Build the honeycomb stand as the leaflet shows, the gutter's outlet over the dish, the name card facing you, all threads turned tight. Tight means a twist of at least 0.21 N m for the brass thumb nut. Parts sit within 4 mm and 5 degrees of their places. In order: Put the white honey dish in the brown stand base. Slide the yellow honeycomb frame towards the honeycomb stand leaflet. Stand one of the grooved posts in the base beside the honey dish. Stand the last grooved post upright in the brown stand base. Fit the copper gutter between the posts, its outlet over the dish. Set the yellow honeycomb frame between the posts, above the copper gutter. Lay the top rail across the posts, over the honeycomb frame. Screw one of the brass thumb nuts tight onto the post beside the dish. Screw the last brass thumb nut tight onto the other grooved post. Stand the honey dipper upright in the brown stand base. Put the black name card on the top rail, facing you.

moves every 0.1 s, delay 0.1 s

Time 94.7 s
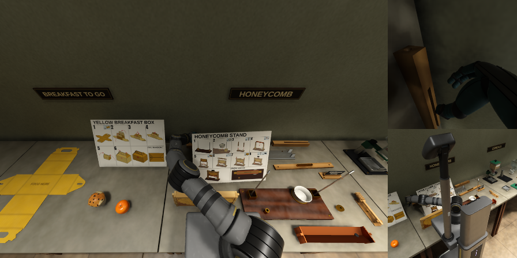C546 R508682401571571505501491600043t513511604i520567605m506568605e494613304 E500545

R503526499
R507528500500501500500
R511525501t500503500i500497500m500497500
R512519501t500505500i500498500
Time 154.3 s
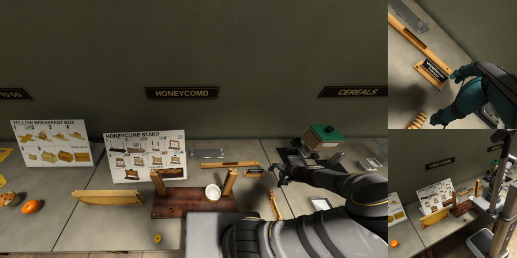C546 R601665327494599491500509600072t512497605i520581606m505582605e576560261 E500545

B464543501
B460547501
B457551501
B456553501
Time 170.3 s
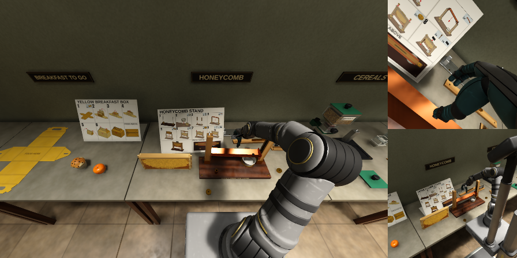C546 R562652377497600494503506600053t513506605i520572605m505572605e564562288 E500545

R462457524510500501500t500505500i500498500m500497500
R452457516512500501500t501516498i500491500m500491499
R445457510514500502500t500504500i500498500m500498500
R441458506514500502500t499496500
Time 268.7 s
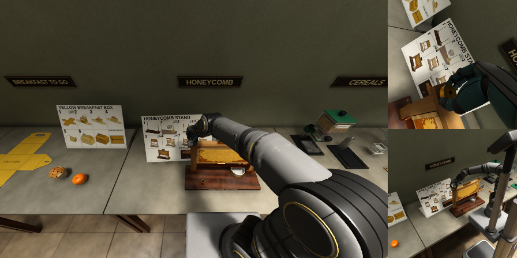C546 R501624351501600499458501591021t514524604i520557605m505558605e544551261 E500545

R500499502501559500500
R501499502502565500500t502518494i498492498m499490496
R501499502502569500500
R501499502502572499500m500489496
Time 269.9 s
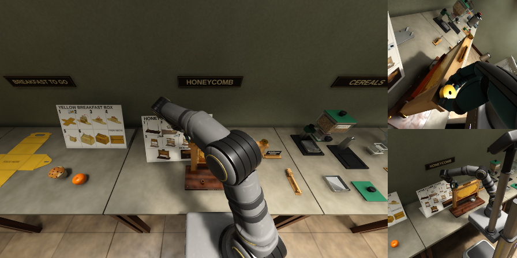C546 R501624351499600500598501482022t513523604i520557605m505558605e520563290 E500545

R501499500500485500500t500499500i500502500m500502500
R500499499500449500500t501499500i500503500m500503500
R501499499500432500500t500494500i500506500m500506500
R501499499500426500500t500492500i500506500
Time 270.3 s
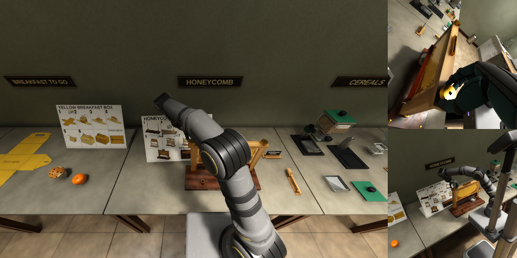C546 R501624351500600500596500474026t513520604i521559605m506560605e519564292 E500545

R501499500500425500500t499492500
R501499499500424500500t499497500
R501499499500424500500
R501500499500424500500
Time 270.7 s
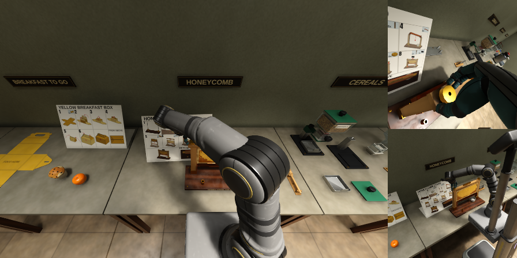C546 R501624351500600500586501551040t513513605i521565605m506565605e528555278 E500545

R501500500501425500500
R501500500501430500500
R500499500501436500500
R500498501501442501500
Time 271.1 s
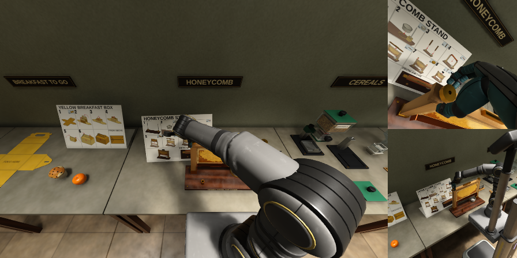C546 R501624351500600499522501598039t513513604i521565605m506565605e539551263 E500545

R501498502501446501500
R502498503501448501500
R502499503501448500500
R501499502501445501500
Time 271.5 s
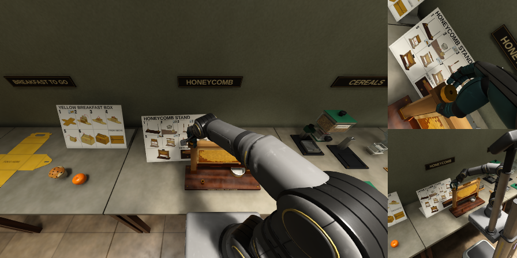C546 R501624351500600498462502593039t513513604i521565605m506565605e543551261 E500545

R499498502502441501500
R499498502502436502500
R498497502502430502500e465511545
R499498502501426502500
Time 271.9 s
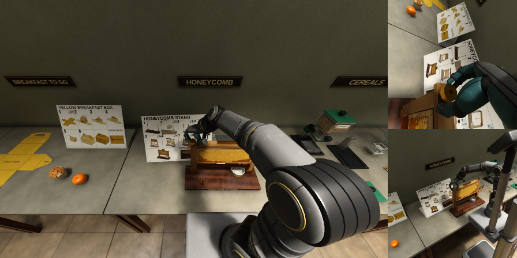C546 R501624351502600498421502561039t513513604i521565605m506565605e540551268 E500545

R499498501501424502500
R500499501500424502500
R501500500499424501500t500502500i499498500m500499500
R501501500499424501500t500506500i499495500m500493500
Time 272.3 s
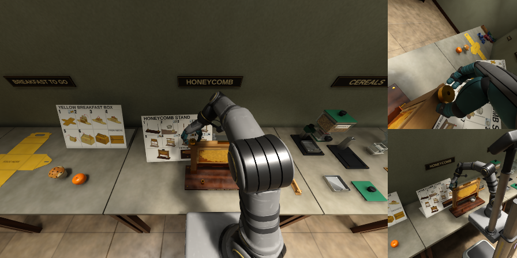C546 R501623351501600501403501478039t513513604i521565605m506565605e528557284 E500545

R501500499499426501500m500490500
R501500499499443501500t500505500i500495500m500495500
R501499499499465500500t500504500i500495500m500495500
R502499500499485500500t500504500i500495500m499500500
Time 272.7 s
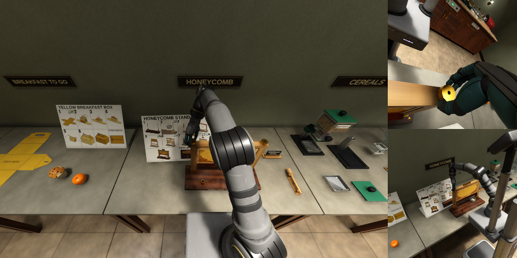C546 R501624351500600501447500415028t513519605i520560605m506558605e523567298 E500545

Rt500502500i500499500
Rt501511497i500495498m500495498
Rt502523492i499489496m500488495
R501500500500502500500t502520494i499490497m500490496
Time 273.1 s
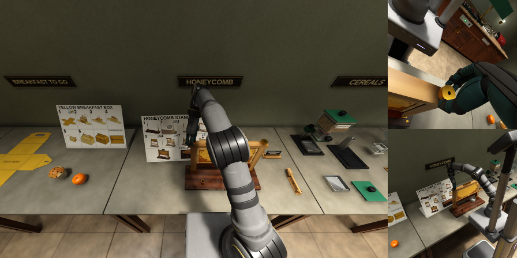C546 R501624351500600500459500409024t513521605i520558605m505558605e522569300 E500545

R501500500500518500500t501519494i498490497m499489496e501493492
R500500500500541500500i498490498
R500500500500560500500
R500500500500570500500t501518495i499491498m500490497
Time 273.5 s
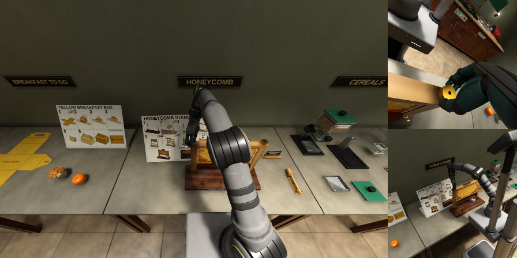C546 R501624351500600500446500416022t513522604i520556605m505556605e522567298 E500545

R500499500500574500500t501517495m500491497
R501499500500575501500t501517495i499492498
R501500500500576501500m500492497
R501500500500576501500t501516495i499493498
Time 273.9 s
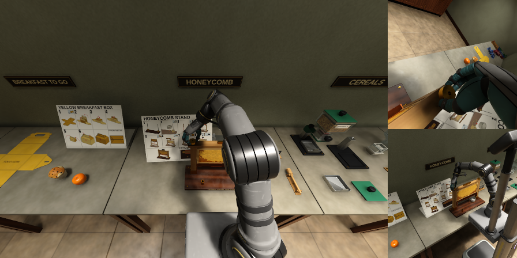C546 R501624351501600500405501468022t513522604i520556605m505556605e529557284 E500545

R501500500500572500500t501515496i499494498m500493498
R502500500500568500500t501514496
R501500500501562500500
R501500500501557501500t503513496m500491497
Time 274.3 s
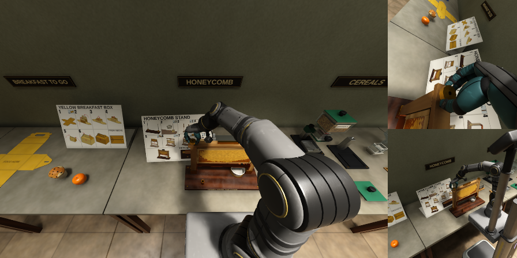C546 R501624351501600499416502554022t512522604i520556605m505557605e540551268 E500545

R500500501502553501500t503515496i498491498m500490497
R500500501501552500500t503516495m500489496
R500500501501552500500t503517495i498490498m499488496
R500500501501554499500i499490497
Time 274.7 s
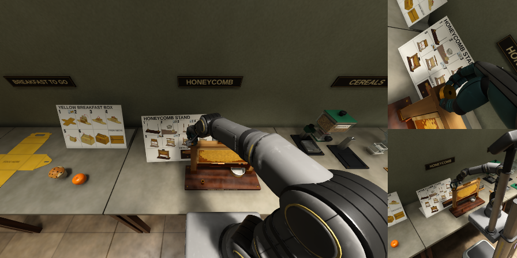C546 R501624351500600499462501592022t512523604i520557605m506557605e544551261 E500545

R501499501501559499500
R501499501501566499500t503516495m500489496
R501499501501572499500
R501499501501575498500
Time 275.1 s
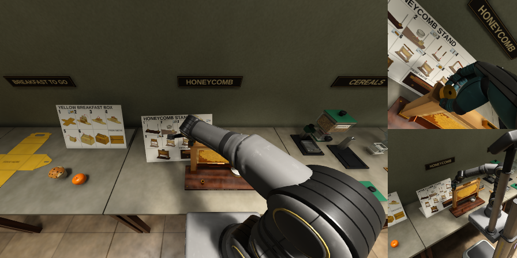C546 R501624351499600499522502598021t513523604i520557605m505557605e539551263 E500545

R501499501501576498500
R501499501500577498500
R501499501500577498500
R501499500499577498500t502515496i498492498m500491497e462531548
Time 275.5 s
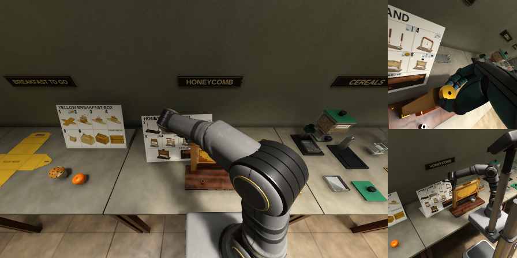C546 R501624351499600500586501551022t513522604i520556605m505557605e529555277 E500545

R501500500499576499500t501508498i499496499m500496498
R500499500499575499500t500501500i500501500m500501500
R500499500499547499500t500499500
R500499500499503499500t500499500i500502500m500502500
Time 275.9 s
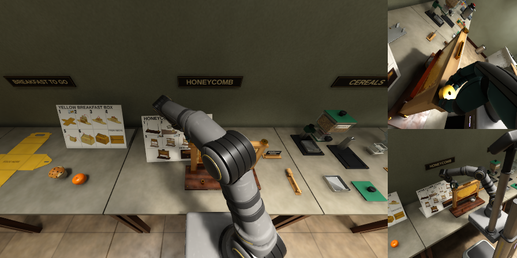C546 R501624351499600501598501481023t513521604i520557605m506557605e518564291 E500545

R501500500500462500500t500498500i500502500m500502500
R501500499500438500500t500497500i500503500m500503500
R501499500500428500500t500493500i500506500m500506500
R501499500500425499500
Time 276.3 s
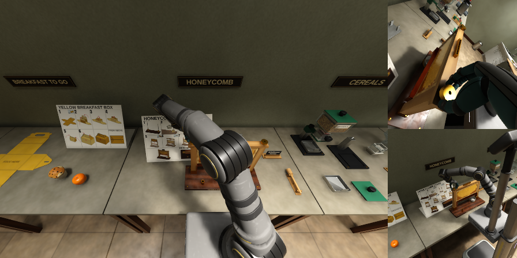C546 R501624351499600500599501484028t513519604i520560605m506560605e519563289 E500545

R501499500500424499500t500496500
R501499499501424500500
R501499499500424500500
R501499499500424500500
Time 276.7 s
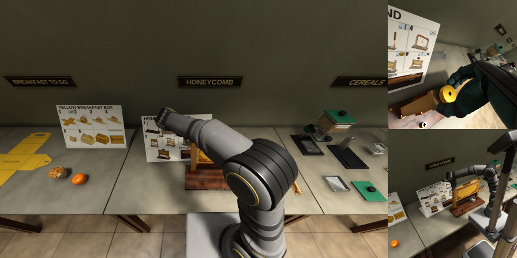C546 R501624351500600500579501561038t513514604i520565605m506565605e529554275 E500545

R500500500501428500500
R500500500501434500500
R501499501501439501500
R501498501501444501500
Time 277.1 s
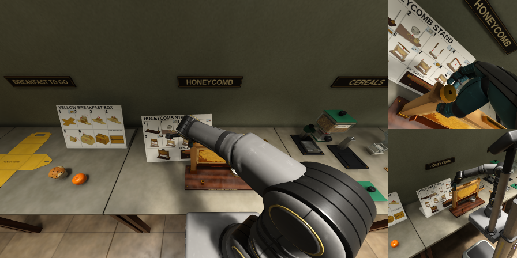C546 R501624351500600499512501599039t513514604i520565605m506565605e540551263 E500545

R502498502501447501500
R502498503502448500500
R501499503501447500500
R500499502501444501500
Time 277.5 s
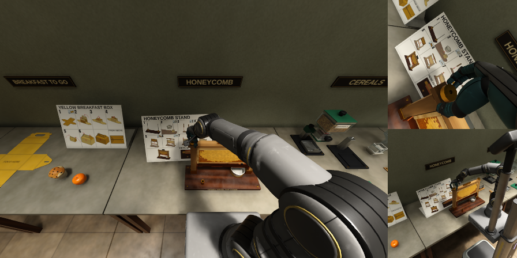C546 R501624351500600498455502589039t513514604i520565605m506565605e544551261 E500545

R499498502501440502500
R499497502502434502500
R498497502502429502500e461514549
R499498502501426502500
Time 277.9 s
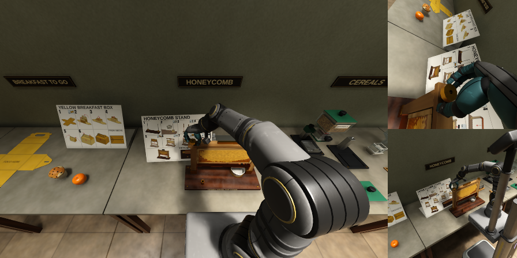C546 R501624351502600498411502546039t513514604i520565605m506565605e538552269 E500545

R499499501500424502500
R500500500499424502500
R501501500499424501500t500505500i500496500m500496500
R502501499499424501500t500506500i500495500m500490500
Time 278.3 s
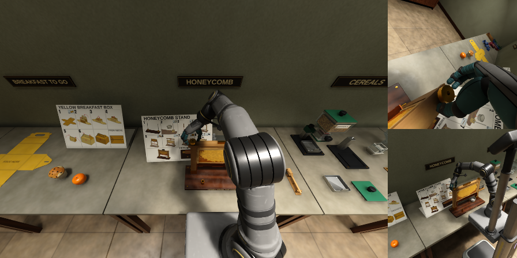C546 R501624351501600501405501468039t513514604i520565605m506565605e527559286 E500545

R502500500499433501500m500495500e481531535
R501499500499454501500t500504500i500495500m500495500
Rt500504500i500495500m500499500
Rt500504500i500495500m500499500
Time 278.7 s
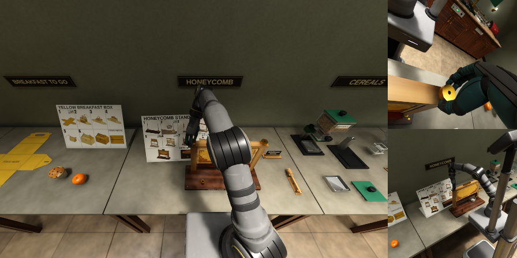C546 R501624351500600500452500412027t513520604i520560605m506559605e521568299 E500545

Rt501509498i499496499m500495498
Rt502523492i498490497m499488495
Rt502526490i498488496m499487495
R501500500500502500500t501520494i499490498m499490497
R501500499500509500500t501518495
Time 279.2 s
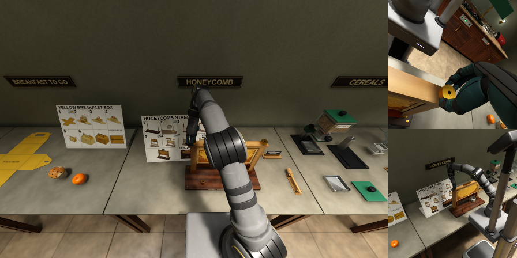C546 R501624351500600500459500409022t513523604i520557605m505557605e520569300 E500545

R501500499500521500500t501517495m500490497
R501500500500540500500t501516495i498492497m500491497
R500500500500556500500t502514496i498494498m501493498
R501500500500567500500t502512497i499495498m500494498
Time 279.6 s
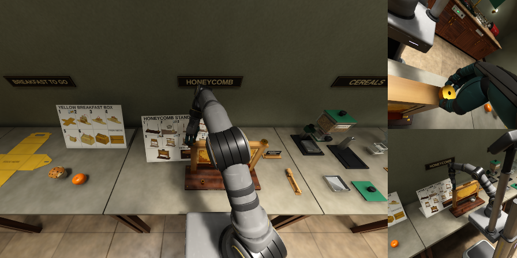C546 R501624351500600500443500418022t512522604i521556605m505556605e522567297 E500545

R501500500500572500500i499495499
R501500500500573500500
R501500500500574501500t501515496i499494499m500493498
R501500500500574501500t501516495i499493498
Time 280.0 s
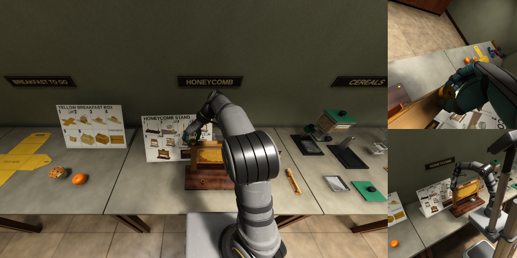C546 R501624351501600501402501478022t513521604i520557605m505556605e529557284 E500545

R501500500500572501500
R501500500500566501500
R501500500500560500500t503516496m500491497
R501500500501555500500t503516495i499492498
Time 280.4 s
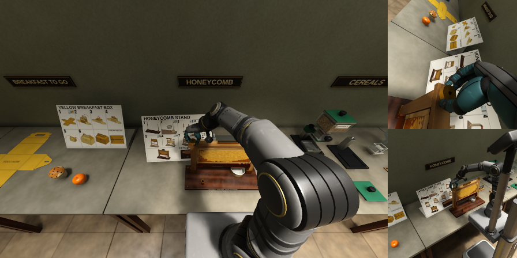C546 R501624351501600499411501546022t511522604i520557605m505557605e540551268 E500545

R500500501501552500500t503517495i498491498m500489496
R500500501501550500500
R500500501501551500500
R500500501501554500500t503516495
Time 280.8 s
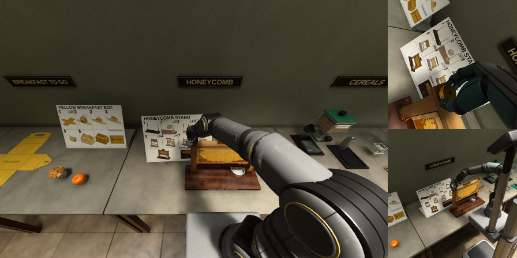C546 R501624351500600499459501591022t512523604i520557605m506558605e544551261 E500545

R500500501501558499500
R501499501501564499500
R501499501501569498500
R501499501501572498500
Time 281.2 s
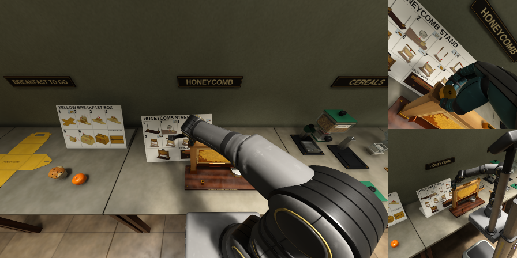C546 R501624351499600498518502598022t512523604i520557605m506558605e539551263 E500545

R500499501501574498500
R501499501501574498500
R501500501500575498500
R501500501500575498500e461529546
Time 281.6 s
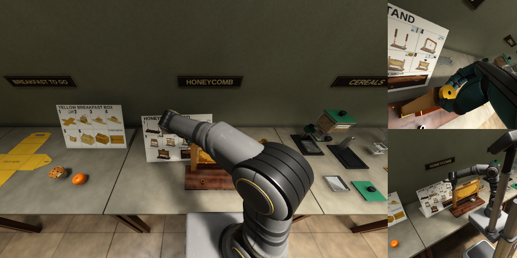C546 R501624351499600500582501557022t513522604i520557605m506557605e529554276 E500545

R501500501499575499500t501512497i499494498m499493498
R500499500499574499500t500504500i500499500m500498500
R500499500499563499500t500499500i500501500m500501500
R500500500499524499500i500502500m501502500
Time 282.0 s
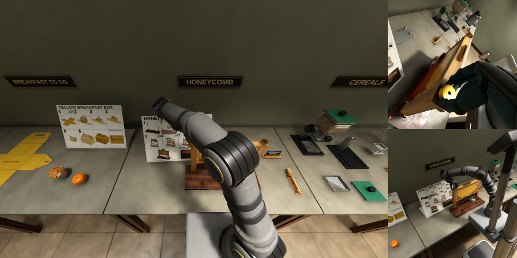C546 R501624351499600501598501480023t513521604i520557605m505557605e519563290 E500545

R501500500499481499500t501499500i500502500m500502500
R501500500500448500500t501498500i500502500m500502500
R501499500500432500500t500493500i500506500m500506500
R501499500500426500500
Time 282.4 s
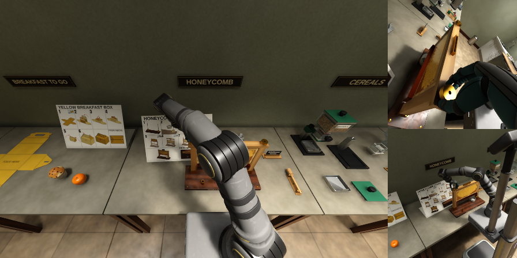C546 R501624351500600500597500475027t513520604i520559605m506560606e518564290 E500545

R501498500500424499500
R501499500500424499500
R501499499500424500500
R501500499500424500500
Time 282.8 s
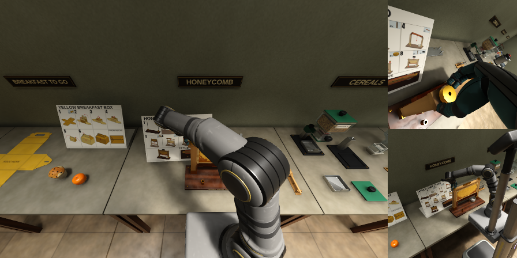C546 R501624351500600500585500553038t513514604i520565605m506565606e528555277 E500545

R500500499500426500500
R501499500501431500500
R501499500501437501500
R501499501501442501500
